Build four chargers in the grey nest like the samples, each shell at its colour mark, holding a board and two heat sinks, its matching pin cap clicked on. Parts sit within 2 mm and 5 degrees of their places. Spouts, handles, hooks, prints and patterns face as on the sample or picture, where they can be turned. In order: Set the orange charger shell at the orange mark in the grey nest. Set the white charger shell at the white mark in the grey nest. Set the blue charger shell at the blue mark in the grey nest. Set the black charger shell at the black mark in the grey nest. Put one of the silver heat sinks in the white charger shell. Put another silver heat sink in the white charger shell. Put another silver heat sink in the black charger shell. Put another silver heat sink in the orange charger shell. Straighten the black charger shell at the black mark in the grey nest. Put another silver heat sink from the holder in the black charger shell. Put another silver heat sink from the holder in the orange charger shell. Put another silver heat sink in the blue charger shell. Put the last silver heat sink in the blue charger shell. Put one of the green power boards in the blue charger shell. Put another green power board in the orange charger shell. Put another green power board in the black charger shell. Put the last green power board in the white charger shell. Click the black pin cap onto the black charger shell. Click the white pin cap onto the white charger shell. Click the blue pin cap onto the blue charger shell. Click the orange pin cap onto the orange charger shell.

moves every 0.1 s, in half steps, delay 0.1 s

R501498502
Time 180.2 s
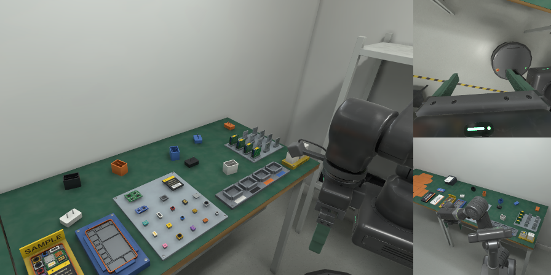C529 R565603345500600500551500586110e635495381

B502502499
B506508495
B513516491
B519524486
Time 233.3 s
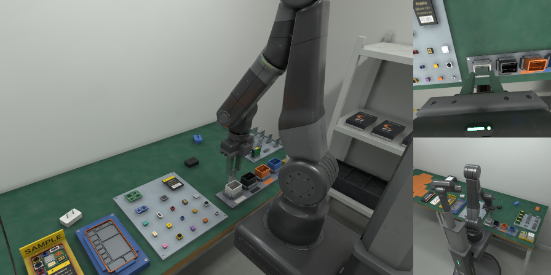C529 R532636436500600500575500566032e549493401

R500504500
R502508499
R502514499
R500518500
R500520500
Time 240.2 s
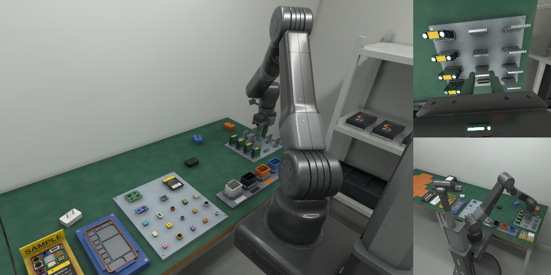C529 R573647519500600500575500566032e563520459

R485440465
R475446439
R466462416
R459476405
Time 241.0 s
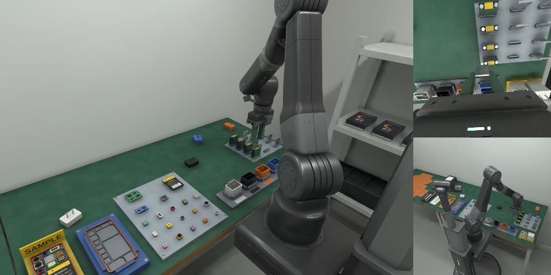C529 R560634488500600500575500566032e559502434

R459496400
R460494402
R460494404
R460494402
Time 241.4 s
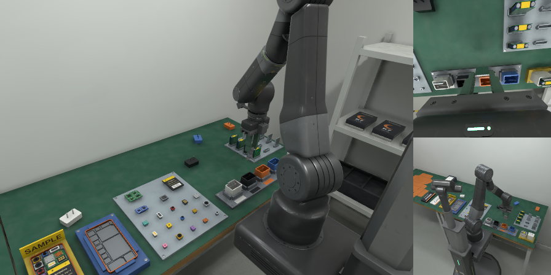C529 R551633467500600500575500566032e556497420

R460494402
R460496402
R459498405
R462502412
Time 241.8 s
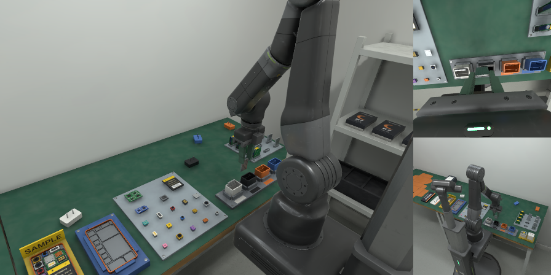C529 R543632446500600500575499566032e555493405

R467508423
R477512447
R486514471
R495510489
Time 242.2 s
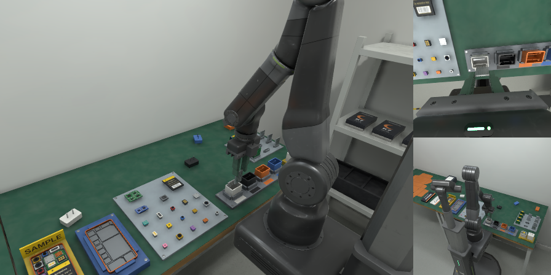C529 R537634431500600500575500566032e555491397

hold
R500500500501502502500
hold
R498500501500500500500
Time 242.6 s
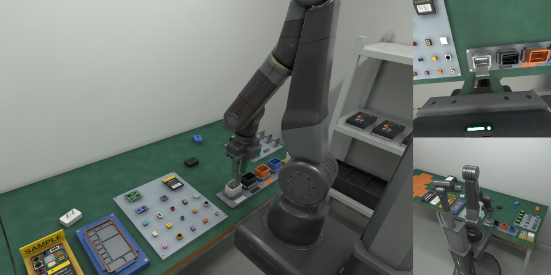C529 R536635430499600500575500566032e554492398

hold
R500504500
R500508500
R500514500
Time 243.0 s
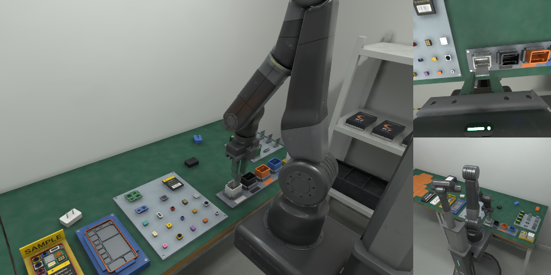C529 R536636431500600500575500566032e553492398

R502518499
R502520499
R500522500
R500528500
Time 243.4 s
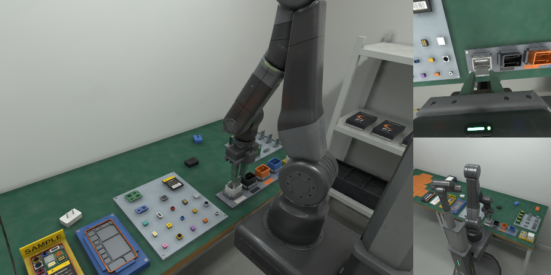C529 R536640431500600500575500566032e548493402

R502532499
R502528499
R500520500
R499510498
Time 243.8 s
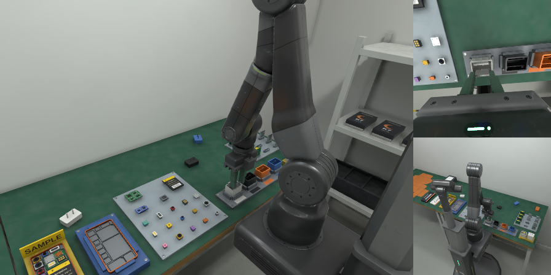C529 R536646431500600500575500566032e539497408

R500502500500498500500
R502500499
hold
R500500500500500500512
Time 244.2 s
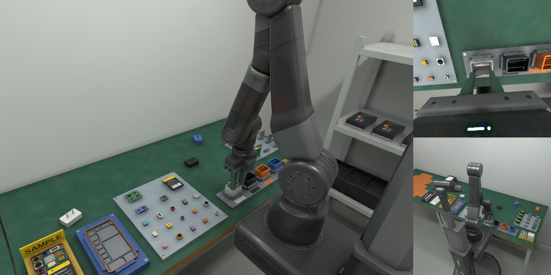C529 R536647431500600500575500566032e537498410

hold
hold
hold
R502496499
R502486499
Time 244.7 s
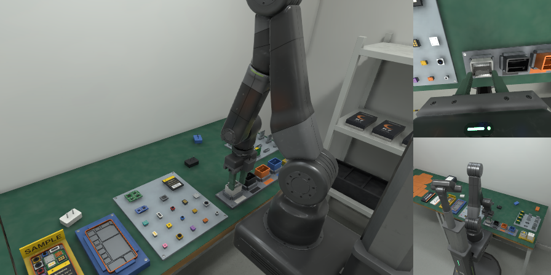C529 R536647431500600500575500566044e537498410

R502474504500500500505
R508466525
R516464552
R526474578
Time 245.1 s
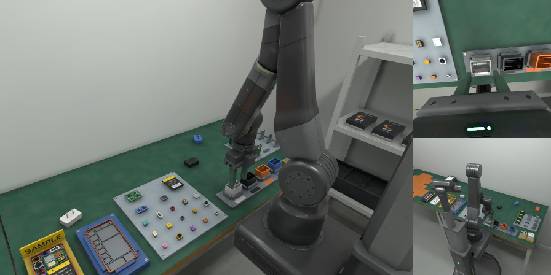C529 R537642433500600500575500566049e544495406

R530488594
R531498602
R531502602
R533504602
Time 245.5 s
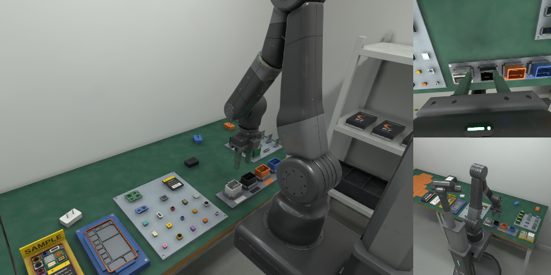C529 R543639452499600499575501566049e550496414

R533504602
R533504602
R531504602
R531504602
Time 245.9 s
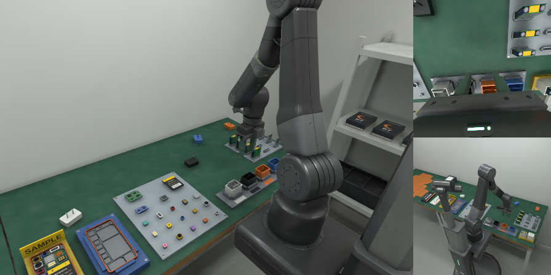C529 R550639475499600499575501566049e552501428

R532504600
R532502600
R531502601
R531504601
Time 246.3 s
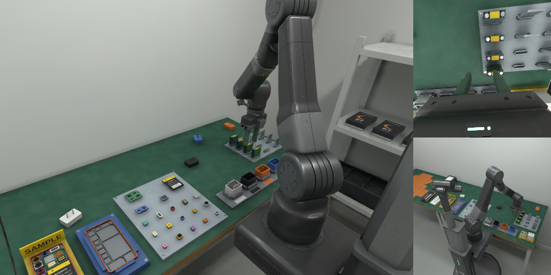C529 R557640497499600499575501566049e555507442

R532506598
R531508592
R526512581
R517516554
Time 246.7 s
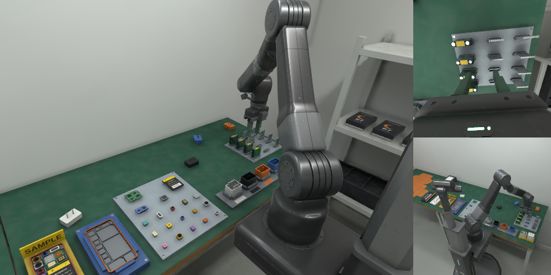C529 R564642519500600499575501566049e558516455

R509516527
R502508508
R501500502
hold
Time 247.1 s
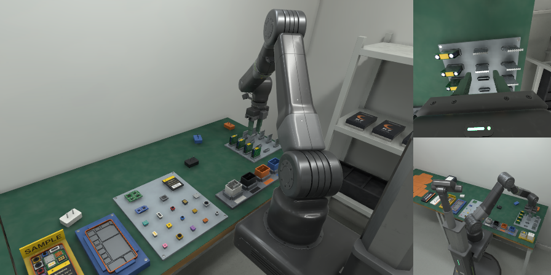C529 R566645527500600499575501566049e559522461

hold
R498506496
R498512496
R497514499
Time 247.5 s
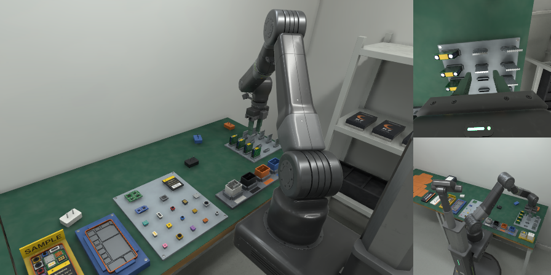C529 R566646527500600500575500566049e559522461

R499512498502502499460
R499510498502502499460
R498506496500500500460
R499502498
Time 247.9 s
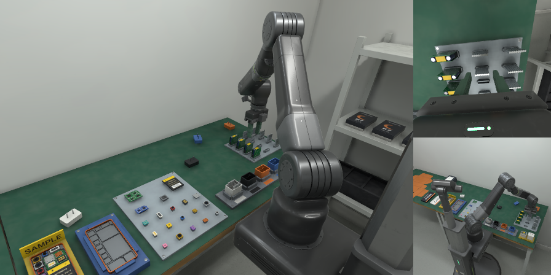C529 R566649528500600500575500566049e559524463

hold
R501498497500500500468
hold
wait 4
R499486498
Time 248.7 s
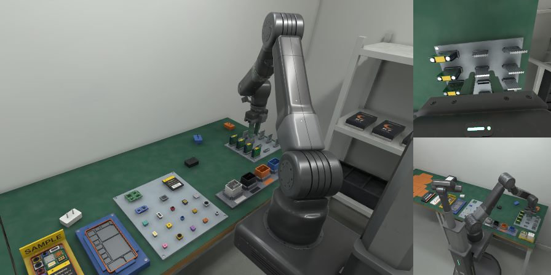C529 R566649528500600500575500566032e559524463

R498472496
R496454482
R492444466
R487448440
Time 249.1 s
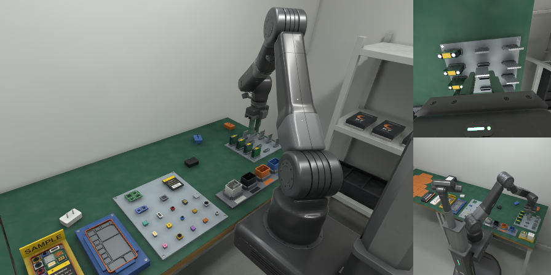C529 R565642525500600500575500566032e559521460

R482462416
R477474402
R476484399
R478492399
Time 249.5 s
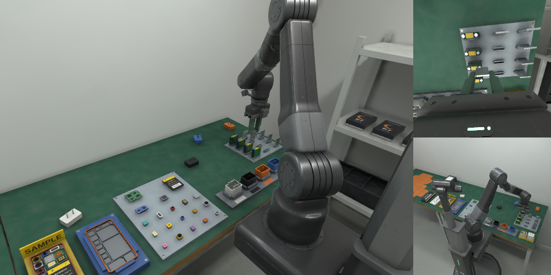C529 R561635507500600500575500566032e558509446

R478494399
R477494398
R476492399
R477492400
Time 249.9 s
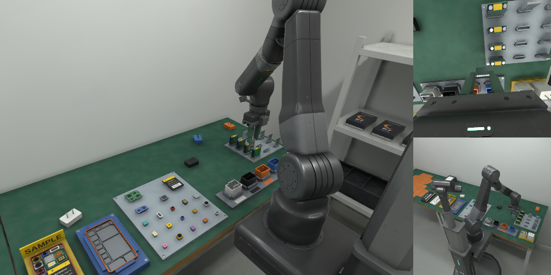C529 R556634486500600500575500566032e557501432

R477494400
R477496398
R477498400
R479502410
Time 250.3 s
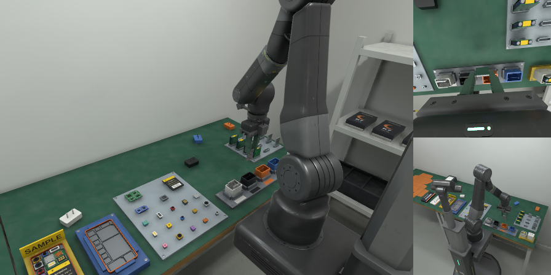C529 R551633464500600500575500566032e556496417

R482506422
R487512446
R493514472
R497508490
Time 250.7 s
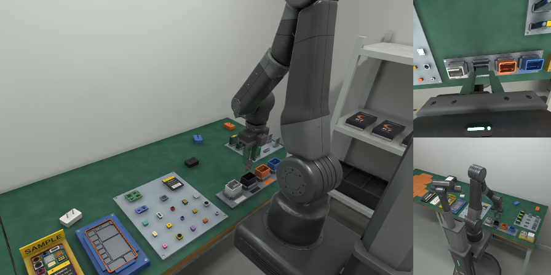C529 R548635449500600500575500566032e555493408

R500502496
hold
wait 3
R501500502
R501502502
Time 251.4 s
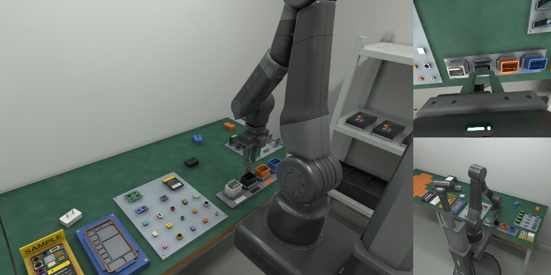C529 R548635448500600500575500566032e555493409

hold
R500500500
hold
hold
R500504500
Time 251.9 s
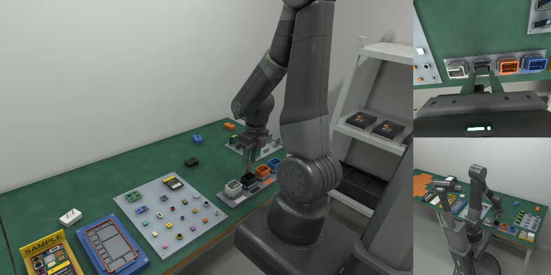C529 R548636449500600500575500566032e554494409

R500510500
R500514500
R500518500
R500520500
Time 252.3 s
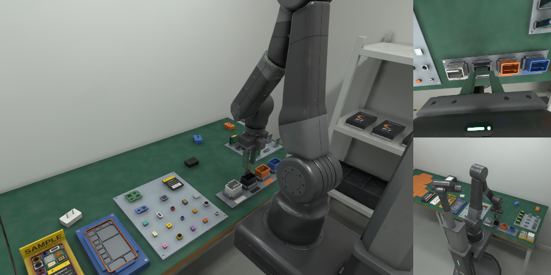C529 R548638449500600500575500566032e553495412

R500522500
R499526498
R501530497
R500528500
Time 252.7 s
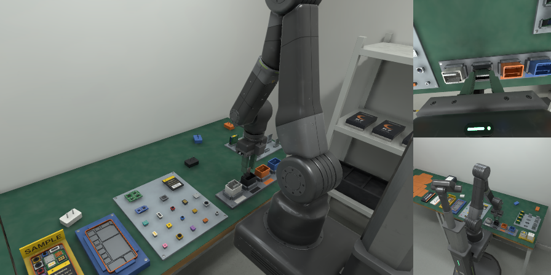C529 R548644449500600500575500566032e549497418

R500520500
R500510500
hold
hold
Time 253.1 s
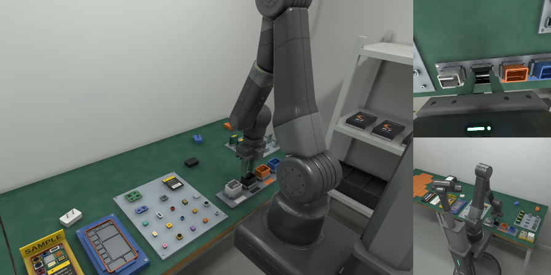C529 R548647449500600500575500566032e545500423

R501500497500500500512
hold
hold
R500500500
hold
